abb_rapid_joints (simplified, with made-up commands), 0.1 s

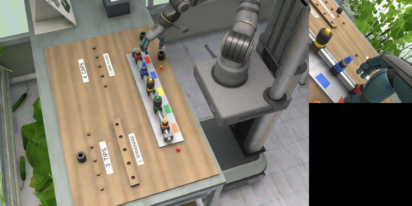R joints 133 69 114 139 -61 49 5, 342 -143 127, 4 1 -100, 99 11 4, 48, tips 13 9 105, 20 69 105, 5 70 105. Torso joints 512. Base. Camera 626 767 1135, -17 -54 -82, -95 30 0
MoveAbsJ [133.2,68.7,113.7,139.1,-61.3,48.9,5.1], v10, fine, tool0;
g_MoveTo 47.6;
Set_thumb [12.9,9.2,104.6];
Set_index [20.2,69.1,105.2];
Set_middle [5.1,69.7,105.3];
Set_torso [511.6];
Set_base [0.0,0.0,0.0];

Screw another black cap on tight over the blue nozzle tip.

MoveAbsJ [137.9,79.0,105.0,138.2,-61.1,55.4,-17.3], v500, fine, tool0;
g_MoveTo 48.1;
Set_thumb [13.1,9.0,104.6];
Set_index [20.2,69.3,105.1];
Set_middle [5.1,70.1,104.7];
Set_base [-0.2,0.0,0.0];
